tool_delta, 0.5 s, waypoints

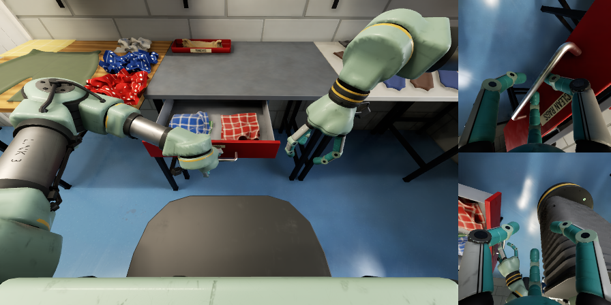R 192 340 274, -16 99 -4, -21 -7 -97, 59, tips 0 -37 147, 33 19 147, -32 19 147. L -77 507 361, 0 87 50, -86 -25 44, 34, tips 0 25 147, 21 -12 147, -22 -12 147. Base. Head 0 52. Camera 1201, 0 79 62, 100 0 0

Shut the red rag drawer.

R500500500t500500500i500500500m499500500 L500500500500500500466t500478490i474515485m528516485 B500500500 E500499
